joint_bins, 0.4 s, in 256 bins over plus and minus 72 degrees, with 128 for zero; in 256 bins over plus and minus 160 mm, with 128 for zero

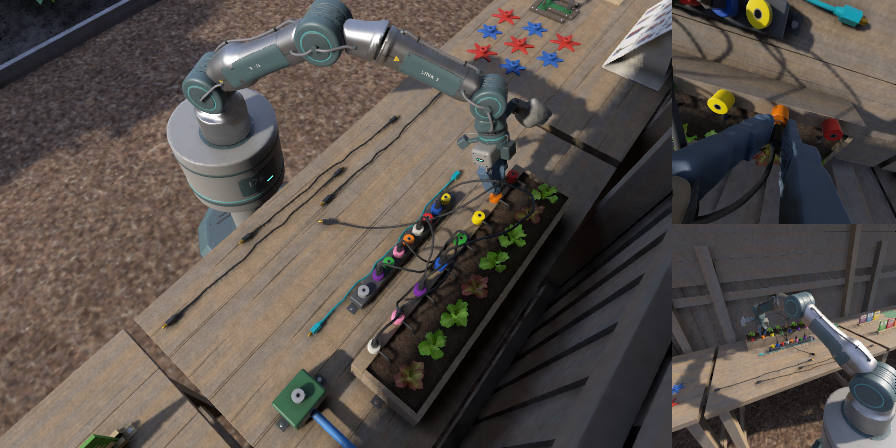R joints -27 50 57 -9 51 27, 759 344 125, 40 7 -91, -10 99 3, 14. Torso joints 66. Base. Camera 944 -373 987, -38 34 -86, 68 73 -1

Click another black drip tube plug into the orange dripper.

129 129 130 131 124 127 12 128 128 128 128
